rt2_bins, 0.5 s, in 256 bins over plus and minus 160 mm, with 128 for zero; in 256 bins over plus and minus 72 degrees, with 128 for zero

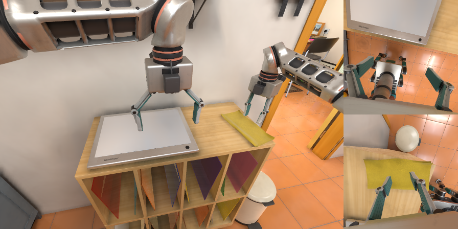R 650 -499 931, 1 0 -100, -92 -39 -1, 56. L 489 -78 1072, 0 0 -100, 0 -100 0, 144. Camera 151 -18 1351, 80 -16 -58, -20 -98 0

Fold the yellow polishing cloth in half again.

0 134 131 126 128 128 115 156 128 128 128 128 128 128 0
